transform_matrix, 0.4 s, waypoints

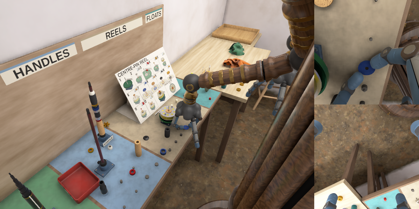R 505 6 185, 0 0 -100, 0 100 0, 195, tips 0 -110 179, 109 0 179, 0 109 179, -109 0 179. L 354 385 8, 0 0 -100, 59 -81 0, 25, tips 0 23 163, 131 0 169, 0 -22 162, -130 0 170. Base. Camera -391 301 764, 74 24 -63, 31 -95 0
right matrix: -1.000 0.000 -0.002 0.505 0.000 1.000 -0.001 0.006 0.002 -0.001 -1.000 0.185; gripper: 0.195; thumb: 0.000 -0.110 0.179; index: 0.109 0.000 0.179; middle: 0.000 0.109 0.179; ring: -0.109 0.000 0.179
left matrix: 0.808 0.590 0.005 0.354 0.590 -0.808 0.002 0.385 0.005 0.001 -1.000 0.008; gripper: 0.025; thumb: 0.000 0.023 0.163; index: 0.131 0.000 0.169; middle: 0.000 -0.022 0.162; ring: -0.130 0.000 0.170
base: 0.000 0.000 0.000

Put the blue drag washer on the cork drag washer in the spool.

left matrix: 0.818 0.575 0.002 0.357 0.575 -0.818 0.000 0.391 0.002 0.001 -1.000 0.059; gripper: 0.010; thumb: 0.000 0.020 0.161; index: 0.126 0.000 0.172; middle: 0.000 -0.018 0.160; ring: -0.132 0.000 0.169
